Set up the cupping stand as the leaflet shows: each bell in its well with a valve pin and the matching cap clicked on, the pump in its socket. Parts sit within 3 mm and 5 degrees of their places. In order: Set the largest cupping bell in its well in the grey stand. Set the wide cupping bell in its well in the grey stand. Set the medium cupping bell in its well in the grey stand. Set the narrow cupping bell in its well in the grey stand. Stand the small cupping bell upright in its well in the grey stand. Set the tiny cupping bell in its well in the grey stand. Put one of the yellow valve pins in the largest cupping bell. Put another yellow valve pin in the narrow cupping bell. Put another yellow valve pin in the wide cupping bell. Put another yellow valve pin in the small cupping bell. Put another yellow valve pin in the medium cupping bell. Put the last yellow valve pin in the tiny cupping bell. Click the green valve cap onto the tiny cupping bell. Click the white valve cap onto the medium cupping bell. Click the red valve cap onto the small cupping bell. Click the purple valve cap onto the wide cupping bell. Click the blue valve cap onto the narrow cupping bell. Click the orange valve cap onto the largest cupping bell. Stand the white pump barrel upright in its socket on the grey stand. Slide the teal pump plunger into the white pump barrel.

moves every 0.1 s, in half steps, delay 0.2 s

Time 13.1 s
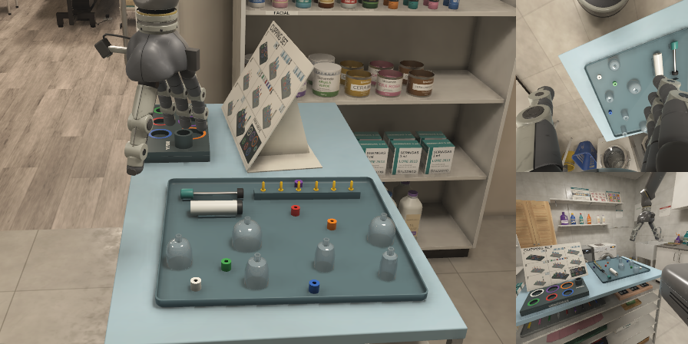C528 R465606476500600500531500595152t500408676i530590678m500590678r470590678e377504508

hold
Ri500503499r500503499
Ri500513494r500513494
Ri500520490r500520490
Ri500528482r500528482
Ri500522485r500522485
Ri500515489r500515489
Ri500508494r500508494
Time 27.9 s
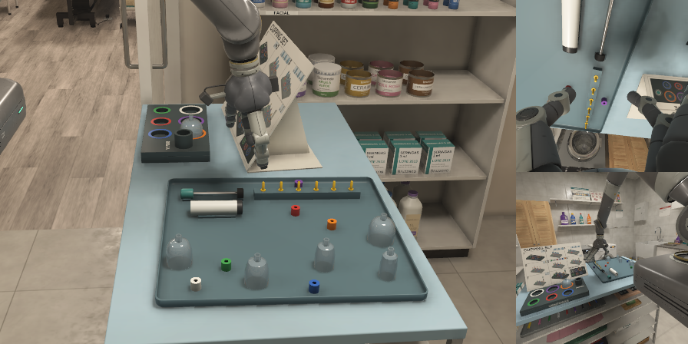C528 R505647553515599504478500597086t500444676i530625657m500553678r470623659e420515537

R583504440502510492500e540538481
R584504442501510494500
R586502445501510494500
R586502442500510493500
R586504442502510492500
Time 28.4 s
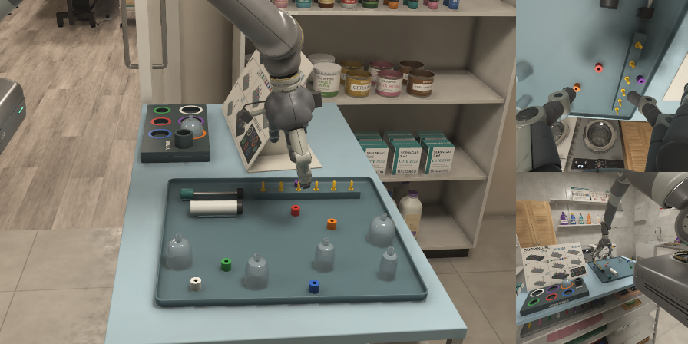C528 R526648537520598503486500599086t500444676i530625657m500553678r470623659e432525531

R586504445502510492500
R586504445500510493500
R582508447500510493500
R576514451502510492500
R559518462500508493500
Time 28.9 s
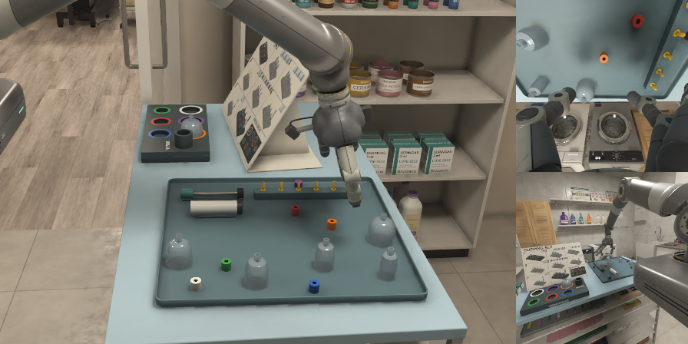C528 R550649521525597502496499600086t500444676i530625657m500553678r470623659e444542523

R539518475500504496500
R518512491501502497500
hold
hold
hold
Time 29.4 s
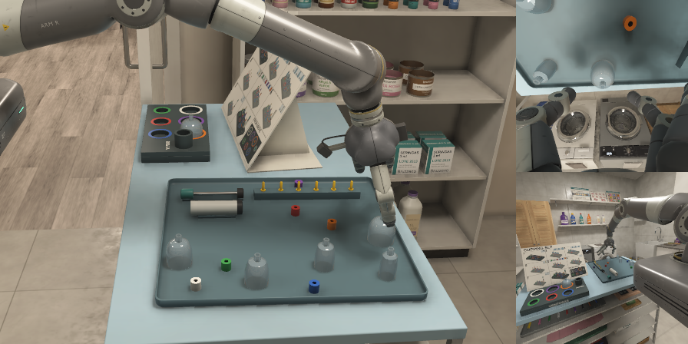C528 R566653511529596501503498600086t500444676i530625657m500553678r470623659e451560518

R502518503t500504500m500496500r500502498
R505538504t500512500m500488500
R502546503
R500540500t500512500m500488500
R499534498t500512500m500488500
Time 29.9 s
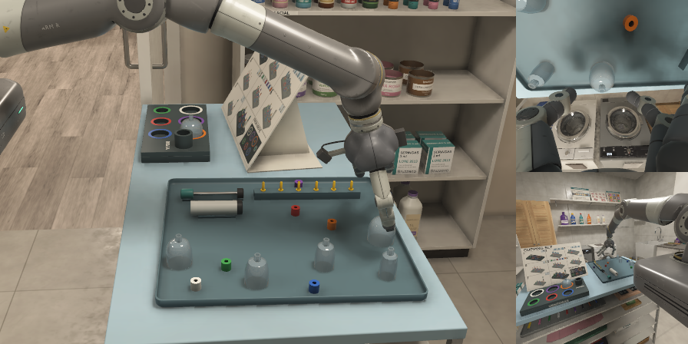C528 R567657512529596501503498600079t500447676i530625657m500550678r470622659e452562518

R500528500t500512500m500489500
R500522500t500502500i500499500m500497500
R500514500t500506499i500496503m500491498r500501499
R500508500t500509498i500493506m500485496r500497502
Rt500512497i500492506m500481495r500493505
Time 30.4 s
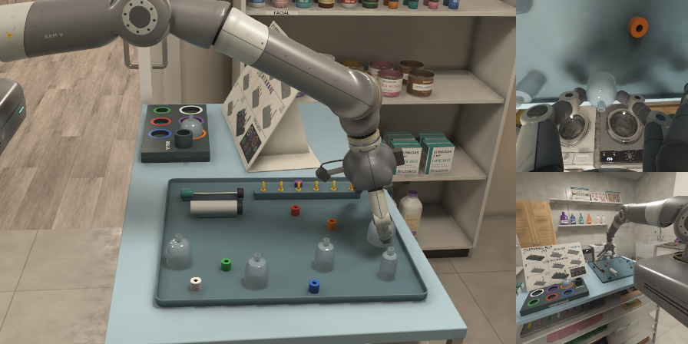C528 R567666512529596501503498600048t500462676i530624657m500534678r470622660e453567518

Ri500492506r500492506
Rt500512497i500492506r500495504
R500500500i500492505r500498501
R497482502i500492505
R490462506500502500500i500492505r500499500
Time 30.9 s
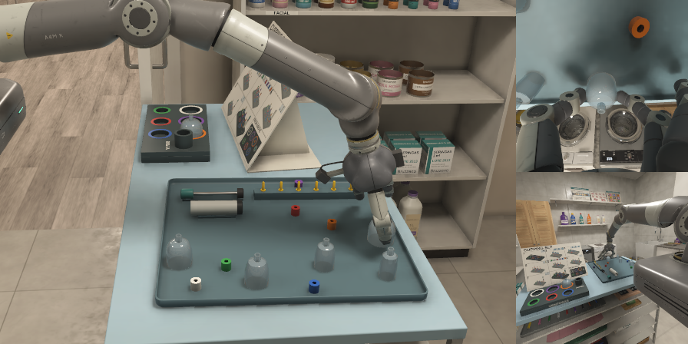C528 R567666512530596501503498600046t500463676i530614665m500533677r470609670e453568518

R467448519500504500500i500492505
R442450532500506500500i500493504e466398536
R427458545500508500500i500492504
R414470551500510500500i500492504
R408480552501510502500
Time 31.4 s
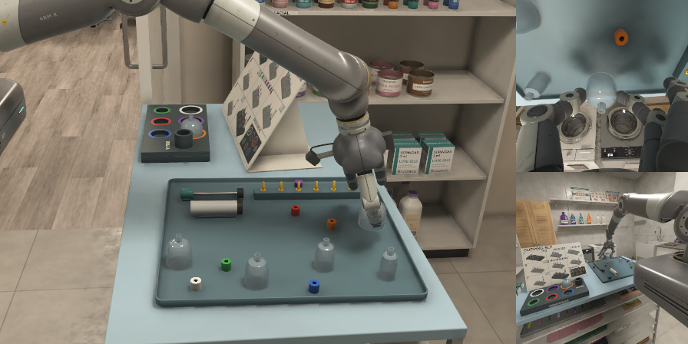C528 R562658514530595500505498600046t500463676i530603672m500533678r470602674e449552522

R406486553499508503500
R407490555499508503500
R407490555499508503500
R407490555499508503500
R409490554499510503500
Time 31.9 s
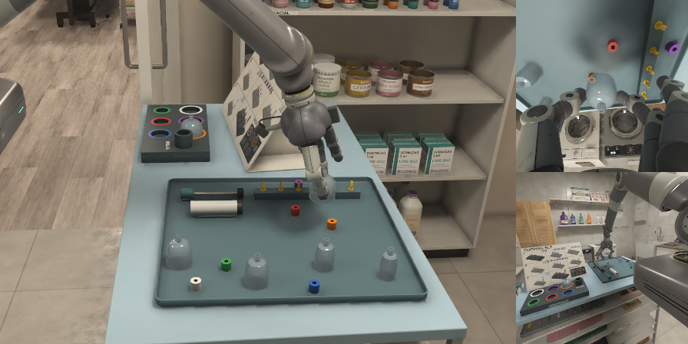C528 R535652530531595498514497599046t500463676i530595676m500533678r470601674e434528533

R408490557499510503500e439460553
R410488560498508501500
R413488565498508501500
R416488566499508503500
R420490568499508503500
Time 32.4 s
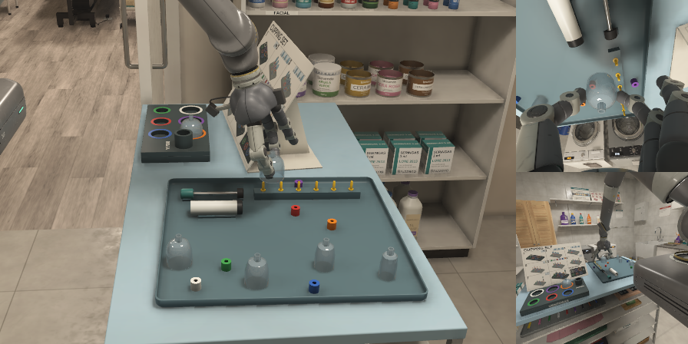C528 R511649544530595496522497598046t500463676i530595676m500533678r470601674e416515546

R423488573498510501500
R428488580498510501500
R431488585498508501500
R436488586499508503500
R444486591501508502500e444502546
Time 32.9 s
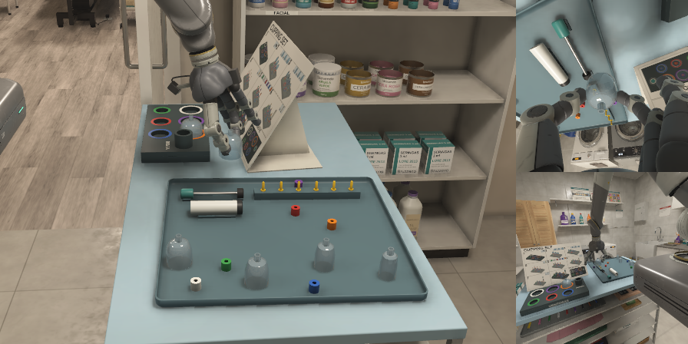C528 R487645565530595493531498595046t500463676i530595676m500533678r470601674e398508558

R449486595500508500500
R454486598498508501500
R462488600498508501500
R472488601500508500500
R476488603500508500500
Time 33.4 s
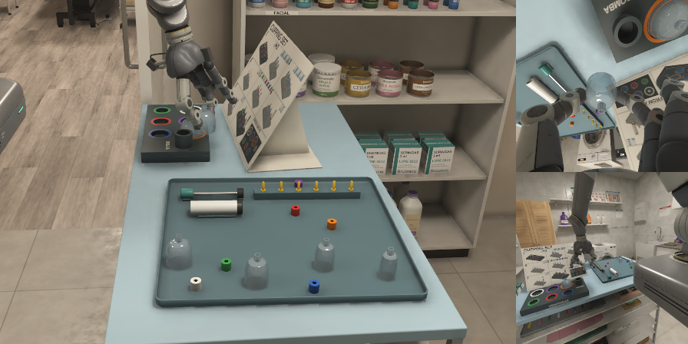C528 R471641591528595490538498592046t500463676i530595676m500533678r470601674e383509570

R477486605500508500500
R478490607501508502500
R480496606501508502500e485544550
R481514600500508500500e488554555
R479534597502508499500
